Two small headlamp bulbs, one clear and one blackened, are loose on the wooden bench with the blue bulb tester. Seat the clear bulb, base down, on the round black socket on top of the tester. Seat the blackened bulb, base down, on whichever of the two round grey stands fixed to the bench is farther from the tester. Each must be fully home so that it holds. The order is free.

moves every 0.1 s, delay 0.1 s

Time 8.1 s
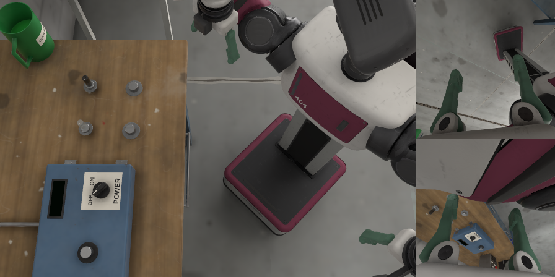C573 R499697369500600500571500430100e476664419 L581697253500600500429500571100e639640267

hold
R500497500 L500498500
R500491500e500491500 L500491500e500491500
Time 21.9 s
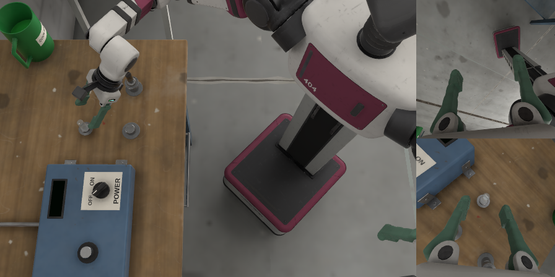C573 R416742343446577466447500585060e475701415 L581674253500600500429500571100e639618267

R487521491
R488520492
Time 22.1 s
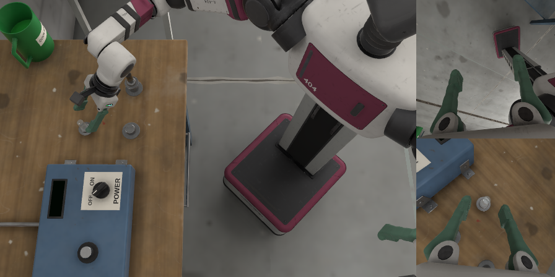C573 R412748341446577466447500585050e475707409 L581674253500600500429500571100e639618266

R490516494500500500460
R493511495500500500460
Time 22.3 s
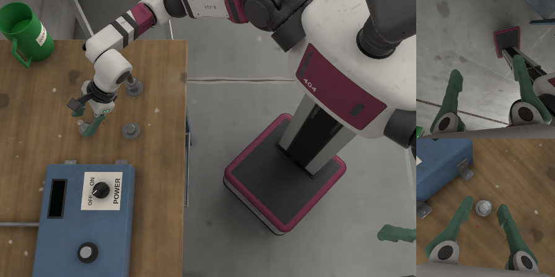C573 R410751340446577466447500585049e476709408 L581674253500600500429500571100e639618266

R495506497500500501460
R498503499500500501462
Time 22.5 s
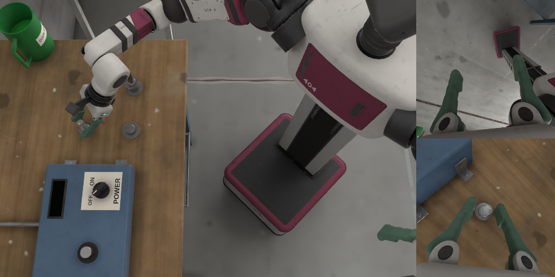C573 R409753339446577466446500584034e476711405 L581674253500600500429500571100e639618266

hold
R500500500
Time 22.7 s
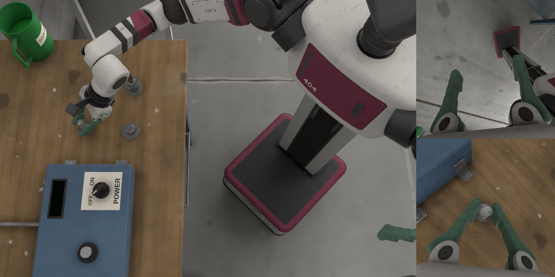C573 R409753338446577466446500584017e476711404 L581674253500600500429500571100e639618266

hold
hold
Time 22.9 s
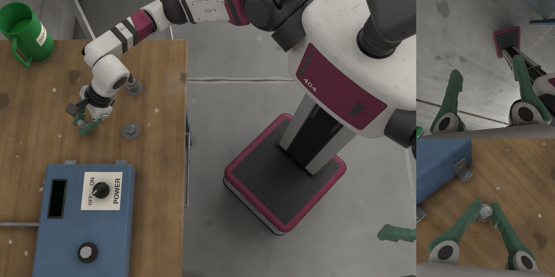C573 R408753339446577466446500584015e476711404 L581674253500600500429500571100e639618266

hold
R500491499500499500500
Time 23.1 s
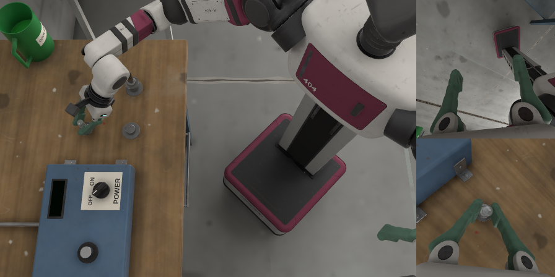C573 R408753338446577466446500584015e476711404 L581674253500600500429500571100e639618267

R499482496500498500500
R497473487500496500500
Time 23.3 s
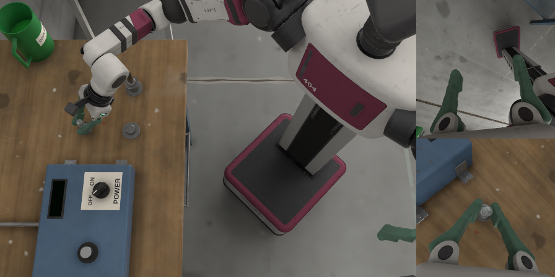C573 R408750338446576465445500584015e474709405 L581674253500600500429500571100e639618267

R496468476500493500500
R493467467500492500500
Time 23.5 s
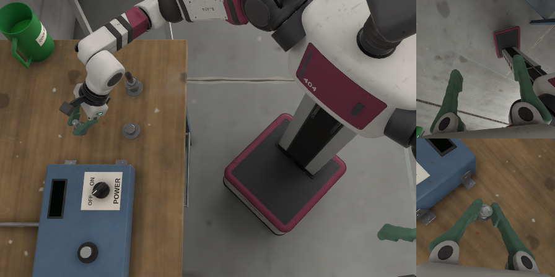C573 R407743333448576462441500581015e471707401 L581674254500600500429500571100e639618266

R492470461500492500500
R495475456500491500500 L500500499
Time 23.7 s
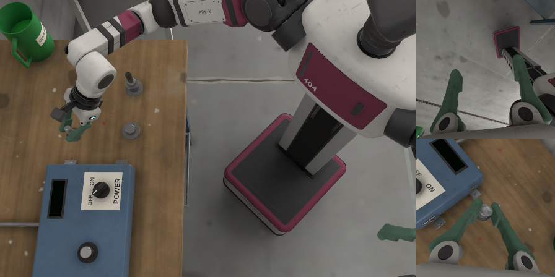C573 R406737327450577460437500578015e469706398 L581674254500600500429500571100e639618267

R499478454500490500500
R504482453500490500500
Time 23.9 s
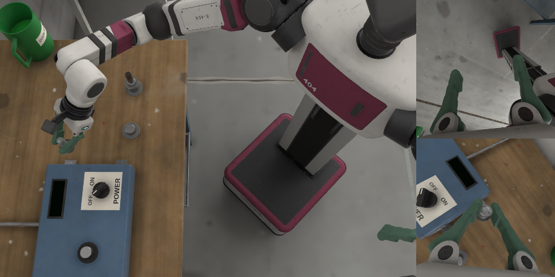C573 R405732317453577456432500573015e466705390 L581674253500600500429500571100e639618266

R509487453500490500500
R512491453500489501500
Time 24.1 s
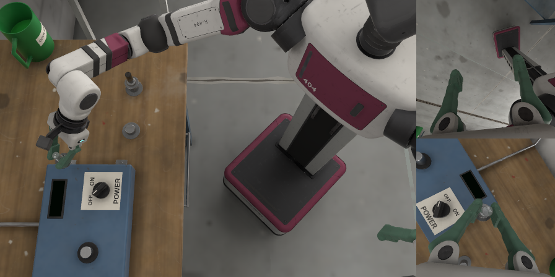C573 R406729306457577453426500568015e464704380 L581674253500600500429500571100e639618267

R514494452499489501500
R517497453499489500500
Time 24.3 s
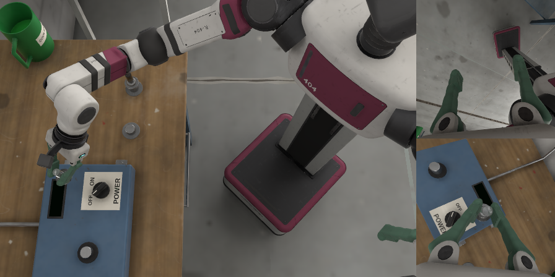C573 R409727296460577449421499561015e464704372 L581674253500600500429500571100e639618267

R518499454500489500500
R516500460500491500500
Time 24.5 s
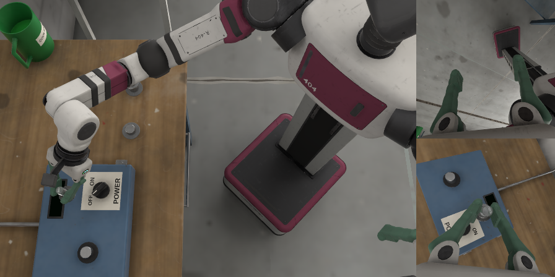C573 R413727283466577445415500552015e465703359 L581674253500600500429500571100e639618267

R514500467500493500500
R511500476500494500500
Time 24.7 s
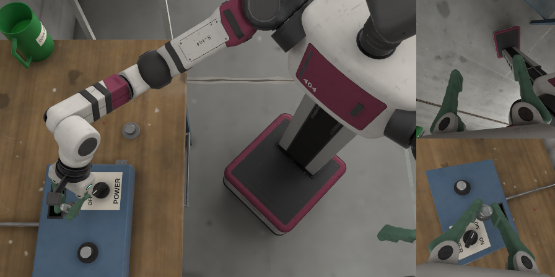C573 R416727277469577444413500549015e465703356 L581674253500600500429500571100e639618267

R507500485499496500500
R503499494
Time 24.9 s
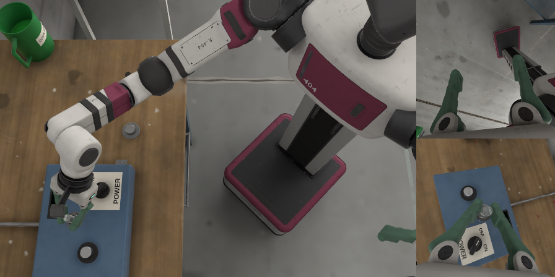C573 R418727272471577443411500545015e466701351 L581674253500600500429500571100e639618267

hold
R500500501500500500500
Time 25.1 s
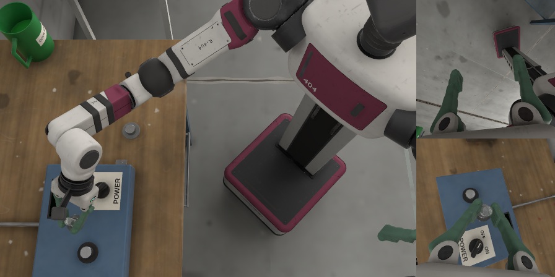C573 R418727271471576442410500544015e467701350 L581674253500600500429500571100e639618267

hold
R500500500
hold
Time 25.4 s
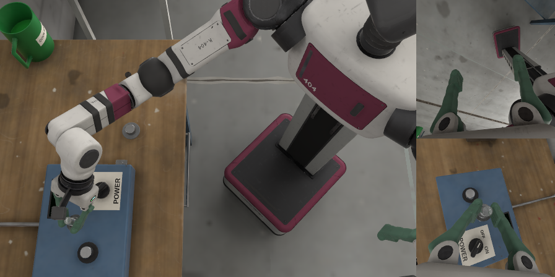C573 R418727271472577442410500544015e467701350 L581674253500600500429500571100e639618267

hold
R502500492
R505501483
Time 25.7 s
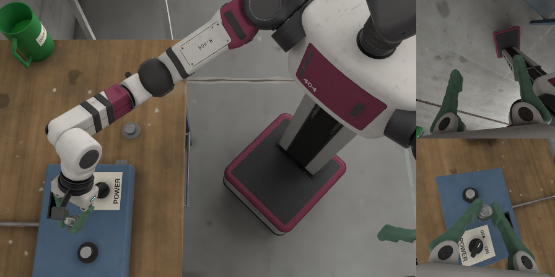C573 R418727271471577442410500544015e467701349 L581674253500600500429500571100e639618266

R507502474
R508503470
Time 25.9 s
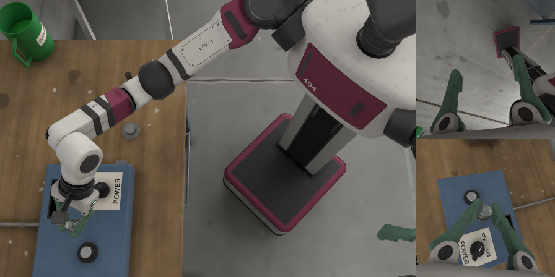C573 R419727267472576442410500544015e467700347 L581674254500600500429500571100e639618266

R508506474
R506510481
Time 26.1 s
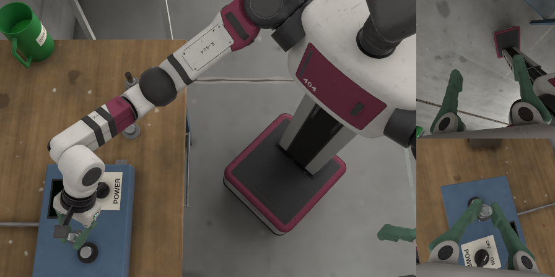C573 R421728261472577442410500544015e469698341 L581674253500600500429500571100e639618266

R503511490
R501510497
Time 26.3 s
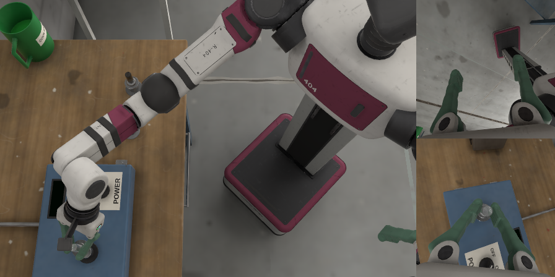C573 R422730256472577443410500544015e470696338 L581674253500600500429500571100e639618266

R500509500
R500508500
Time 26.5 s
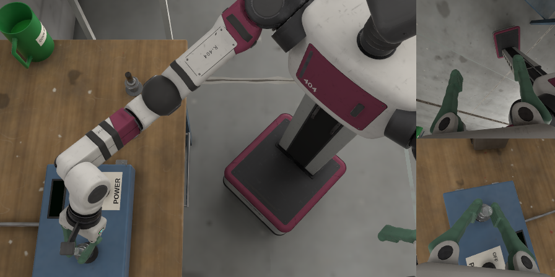C573 R422733255471577442410500544015e471696337 L581674253500600500429500571100e639618267

hold
R500507500
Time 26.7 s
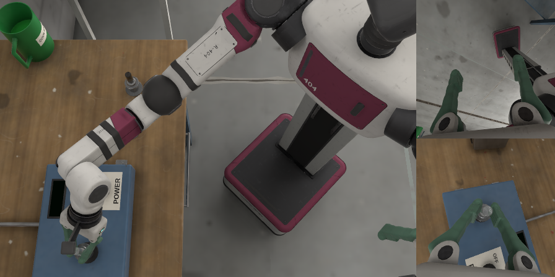C573 R422733255471576442410500544015e471696337 L581674254500600500429500571100e639618267

hold
hold
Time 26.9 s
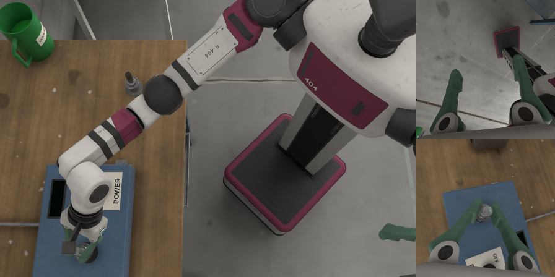C573 R422733255471576442410500544015e471696337 L581674254500600500429500571100e639618266

R500510501
R500513501
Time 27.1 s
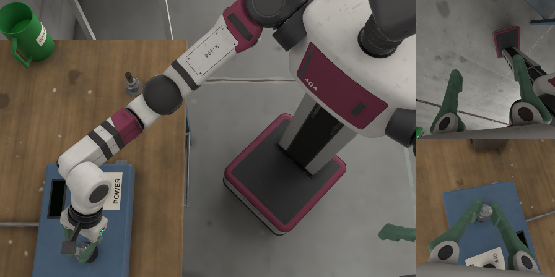C573 R422733255471576441410500544015e471697337 L581674254500600500429500571100e639618266

R500515500
R500515500
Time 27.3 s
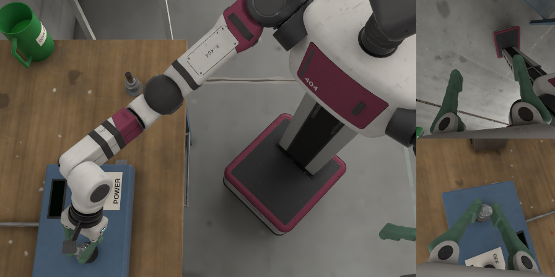C573 R422733255470575441410499544015e471697337 L581674254500600500429500571100e639618266

R500516500
hold
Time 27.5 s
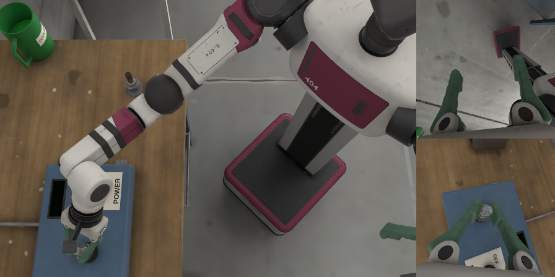C573 R422733255470575441410499544015e471697337 L582674254500600500429500571100e639618266

hold
R500510501
R500505501
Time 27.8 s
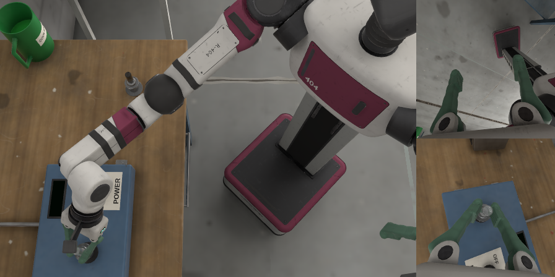C573 R422733255470575441410499544015e471697337 L582674254500600500429500571100e639618266

R500503500
R500502500501500499519
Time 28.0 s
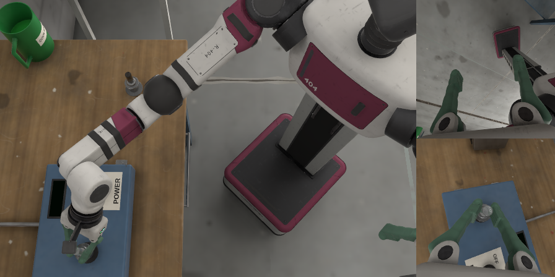C573 R422733255471576442410500544015e471697337 L581674253500600500429500571100e639618266

R500501500
hold
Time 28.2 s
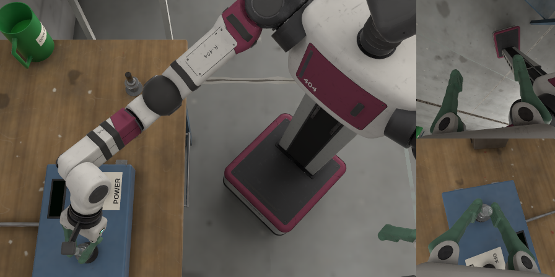C573 R422733255471576442410500544015e471697337 L581674253500600500429500571100e639618267

hold
hold
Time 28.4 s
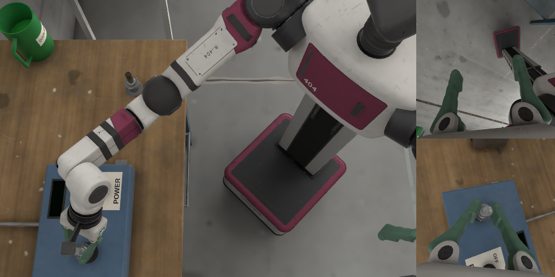C573 R422734255471576442410500544021e471696337 L581674253500600500429500571100e639618267

hold
R501498501500500500536
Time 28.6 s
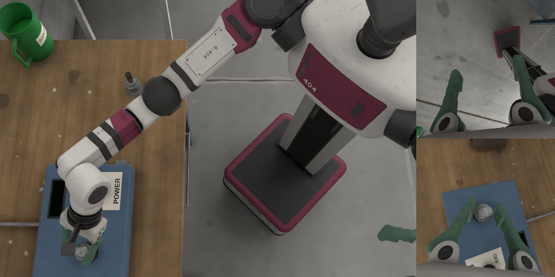C573 R422734255472577442410500544034e471696337 L581674253500600500429500571100e639618267

R503492505
R505484511
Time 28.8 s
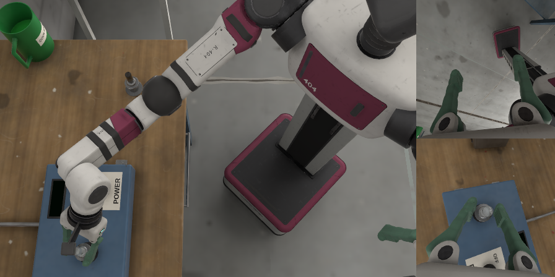C573 R423733255472577442410500544042e471697338 L581674253500600500429500571100e639618267

R508472518
R510463523
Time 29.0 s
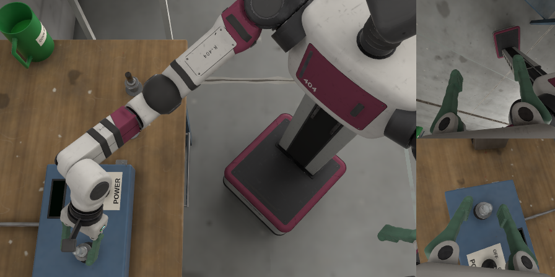C573 R424728258471576442410500544059e470700341 L581674253500600500429500571100e639618267

R510460523
R509463520
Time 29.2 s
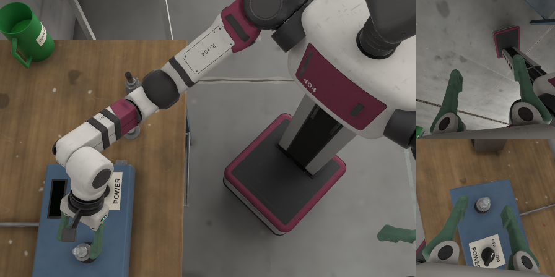C573 R426722262471576442410500544070e469700343 L581674253500600500429500571100e639618267

R507472513
R504481508
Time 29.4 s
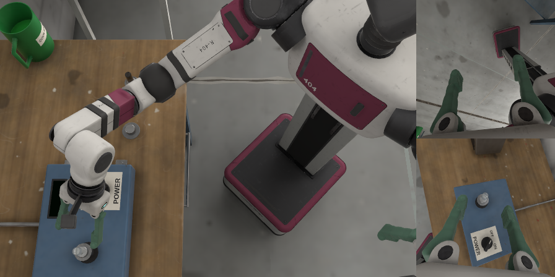C573 R428712267471576442410500544070e467698347 L581674254500600500429500571100e639618266

R502490503
R500497501
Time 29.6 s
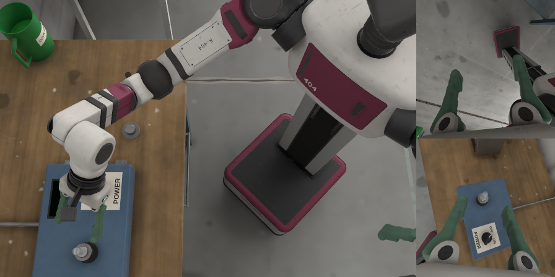C573 R429709269471576442410500544070e466698347 L581674253500600500429500571100e639618266

hold
hold
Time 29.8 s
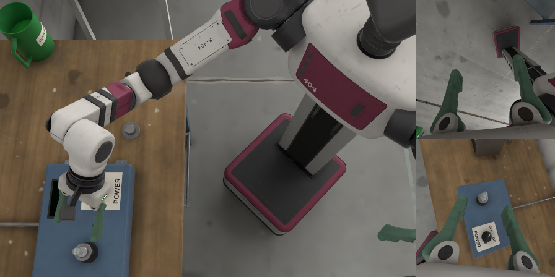C573 R429708269472577442410500544070e466697347 L581674253500600500429500571100e639618266

hold
hold
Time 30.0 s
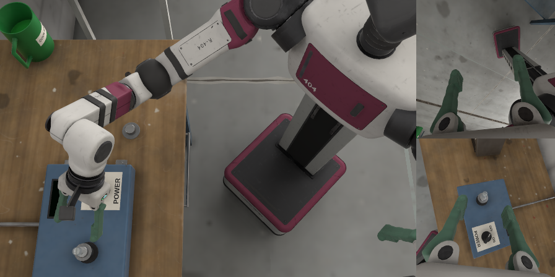C573 R429709269472577442410500544070e466697347 L581674253500600500429500571100e639618266

hold
hold
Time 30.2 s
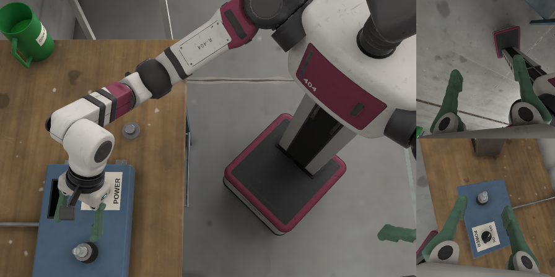C573 R429708269472577442410500544070e466697347 L581674253500600500429500571100e639618266

hold
hold
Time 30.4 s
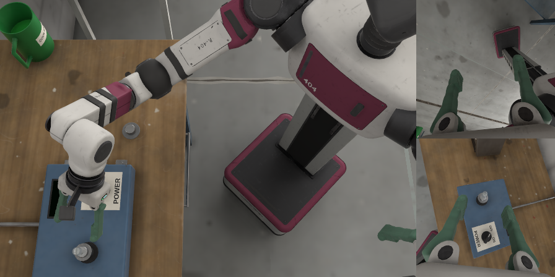C573 R429708269472577442410500544070e466697347 L581674253500600500429500571100e639618266

hold
hold
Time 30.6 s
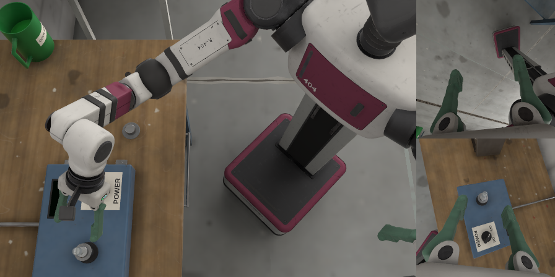C573 R429709269472577442410500544070e466697347 L581674253500600500429500571100e639618266

done
